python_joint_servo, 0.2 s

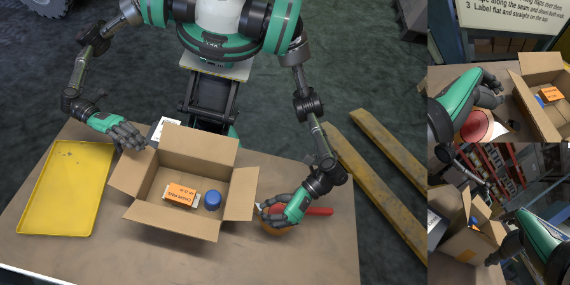R joints 29 53 -25 99 -52 55 92, 503 -144 182, 34 60 -72, -1 77 64, 96, tips 15 -12 123, 21 106 124, 4 106 126, -13 107 122, -28 103 103. L joints 25 32 7 89 71 -72 12, 568 285 139, 1 -71 -70, -100 -2 0, 8, tips 15 -35 125, 21 -58 126, 4 -58 125, -12 -59 122, -28 -61 109. Torso joints 254. Base. Camera 881 155 875, -56 -8 -83, -25 96 8
right.servo_j([0.509, 0.924, -0.430, 1.735, -0.912, 0.954, 1.598])
right.gripper.move(0.096)
right.move_thumb(0.015, -0.012, 0.123)
right.move_index(0.021, 0.106, 0.124)
right.move_middle(0.004, 0.106, 0.126)
right.move_ring(-0.013, 0.107, 0.122)
right.move_little(-0.028, 0.103, 0.103)
left.servo_j([0.443, 0.565, 0.117, 1.548, 1.243, -1.262, 0.202])
left.gripper.move(0.008)
left.move_thumb(0.015, -0.035, 0.125)
left.move_index(0.021, -0.058, 0.126)
left.move_middle(0.004, -0.058, 0.125)
left.move_ring(-0.012, -0.059, 0.122)
left.move_little(-0.028, -0.061, 0.109)
torso.move(0.254)
base.move(0.000, 0.000, 0.000)

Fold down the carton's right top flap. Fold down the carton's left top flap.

right.servo_j([0.582, 0.891, -0.514, 1.777, -0.994, 0.884, 1.686])
right.move_index(0.021, 0.105, 0.125)
right.move_little(-0.028, 0.104, 0.103)
left.servo_j([0.429, 0.537, 0.077, 1.637, 1.187, -1.243, 0.291])
left.move_thumb(0.015, -0.035, 0.124)
left.move_index(0.021, -0.058, 0.125)
left.move_middle(0.004, -0.057, 0.125)
left.move_ring(-0.013, -0.059, 0.122)
